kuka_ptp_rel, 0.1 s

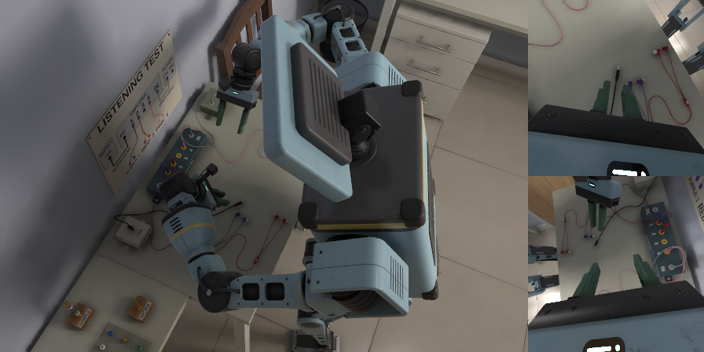R joints 65 76 -48 125 101 -61 -35, 405 -254 198, 16 59 -79, 97 -26 -1, 60. L joints 76 5 -67 74 88 -91 98, 398 -75 69, -50 -35 -79, -58 82 1, 22. Torso joints 452. Base. Camera 204 611 1400, 5 -51 -86, -99 -15 2

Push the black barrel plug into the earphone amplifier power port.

R: PTP_REL {A1 -0.13, A2 0.38, A3 0.07, A4 0.16, A5 0.26, A6 0.16, A7 -0.20}
L: PTP_REL {A1 0.04, A2 -0.01, A3 -0.03, A4 0.04, A5 -0.06, A6 0.01, A7 -0.13}
